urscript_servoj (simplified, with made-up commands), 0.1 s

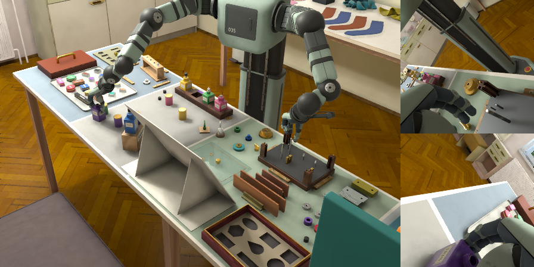R joints 94 11 25 45 66 -16 39, 586 -387 50, 1 0 -100, 0 -100 0, 34, tips 13 15 105, 20 61 106, 5 61 105, -8 34 51. L joints 115 26 -29 71 -67 -67 -112, 413 385 125, 0 1 -100, 64 77 0, 36, tips 13 -15 104, 20 -63 105, 5 -64 105, -8 -34 55. Torso joints 743. Base. Camera 1587 824 942, -68 -48 -56, -57 82 0
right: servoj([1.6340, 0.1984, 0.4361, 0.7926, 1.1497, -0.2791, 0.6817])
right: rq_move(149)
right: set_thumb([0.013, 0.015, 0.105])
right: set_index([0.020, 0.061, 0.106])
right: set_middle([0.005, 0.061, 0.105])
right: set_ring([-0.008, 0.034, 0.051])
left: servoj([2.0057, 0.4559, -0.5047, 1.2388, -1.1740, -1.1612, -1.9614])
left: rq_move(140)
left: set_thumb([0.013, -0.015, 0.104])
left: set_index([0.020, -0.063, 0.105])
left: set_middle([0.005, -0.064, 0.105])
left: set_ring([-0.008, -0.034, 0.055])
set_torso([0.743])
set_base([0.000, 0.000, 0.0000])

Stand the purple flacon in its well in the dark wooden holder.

right: servoj([1.6414, 0.2025, 0.4389, 0.8040, 1.1520, -0.2746, 0.6836])
right: rq_move(194)
right: set_thumb([0.015, 0.037, 0.100])
right: set_index([0.019, 0.050, 0.103])
right: set_middle([0.005, 0.051, 0.102])
right: set_ring([-0.008, 0.034, 0.050])
